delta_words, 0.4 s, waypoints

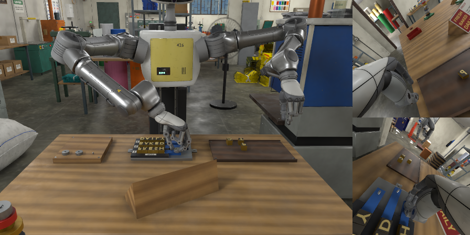R 2 437 889, 2 100 0, 99 -2 -14, 17, tips 16 35 134, 26 68 136, 6 69 135, -11 47 60. L 418 346 947, 0 100 0, -6 0 100, 14, tips 15 -29 134, 16 -73 136, 7 -47 80, -11 -43 71. Base. Camera 478, 0 34 94, 100 0 0

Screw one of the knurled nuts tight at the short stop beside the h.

R up 2 ccw 25 open 3t500498500i500502500m500502500r500500500 L right 0 tipaway 0t500500500i500500500m500500500r500500500 B500500500
